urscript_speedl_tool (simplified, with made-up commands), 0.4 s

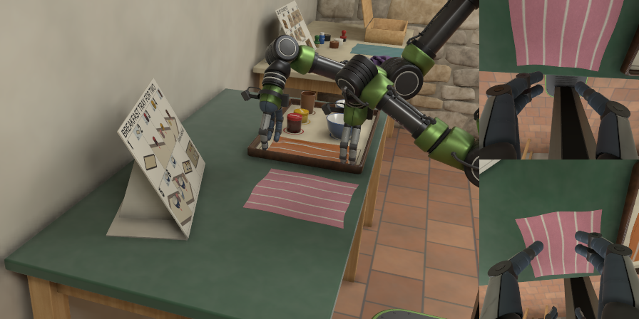R 99 551 1362, 0 100 0, 35 0 94, 48, tips 0 -33 145, 12 32 146, -12 32 146. L 304 551 1285, 0 100 0, 35 0 94, 49, tips 0 33 145, 12 -32 146, -12 -32 146. Base. Camera 696, 1 41 91, 100 -4 0

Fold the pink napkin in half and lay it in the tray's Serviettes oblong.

right: speedl(in_tool([0.001, 0.005, 0.000, 0.01, 0.00, 0.00]), a=5)
right: rq_move(157)
right: set_thumb([0.000, 0.000, 0.000])
right: set_index([0.000, 0.000, 0.000])
right: set_middle([0.000, 0.000, 0.000])
left: speedl(in_tool([0.001, 0.005, 0.000, 0.01, 0.00, 0.00]), a=5)
left: rq_move(157)
left: set_thumb([0.000, 0.000, 0.000])
left: set_index([0.000, 0.000, 0.000])
left: set_middle([0.000, 0.000, 0.000])
set_base([0.001, -0.005, -0.001])
